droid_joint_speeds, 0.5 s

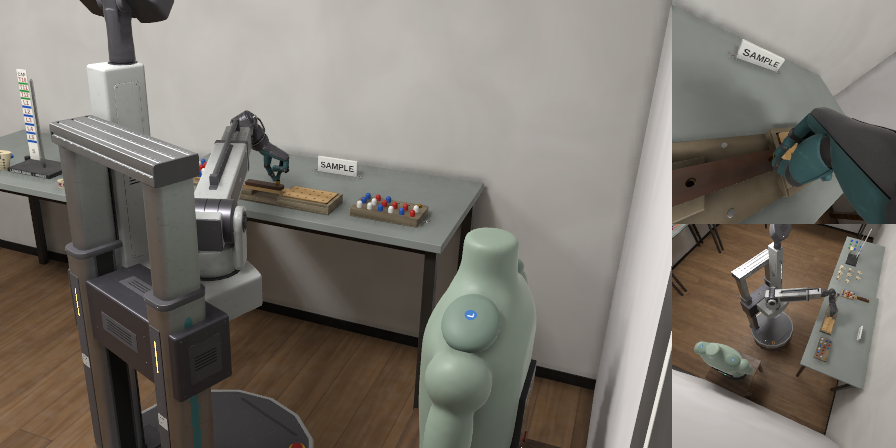R joints -41 100 94 -33 -83 65, 586 338 861, 0 0 -100, 91 -42 0, 0, tips 16 41 122, 20 53 120, 6 36 84, -9 30 73, -18 32 66. Torso joints 466. Base. Camera -931 -1347 1673, 67 62 -40, 69 -73 2

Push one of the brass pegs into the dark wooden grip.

[-0.01, -0.04, -0.003, 0.00, 0.03, 0.03, 1.00, 0.000, 0.000, 0.000, 0.000, -0.015, -0.006, 0.000, 0.000, 0.000, 0.000, 0.000, 0.000, 0.000, 0.000, 0.000, -0.001, 0.000, 0.000, 0.000]
